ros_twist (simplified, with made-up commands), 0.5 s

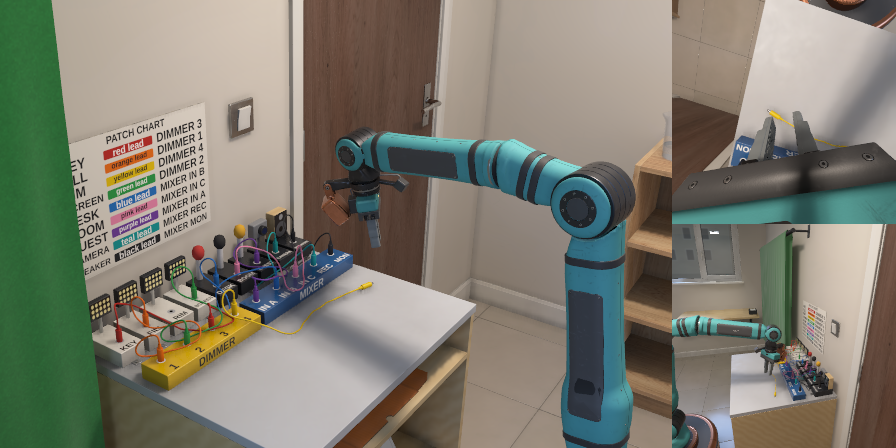R 645 132 151, -12 -16 -98, -80 60 0, 26. Camera -710 1126 949, 76 -50 -41, -54 -84 2

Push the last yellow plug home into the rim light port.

twist: {linear: {x: 0.032, y: 0.000, z: -0.060}, angular: {x: -0.26, y: 0.12, z: 0.62}}
gripper: {position: 0.026}
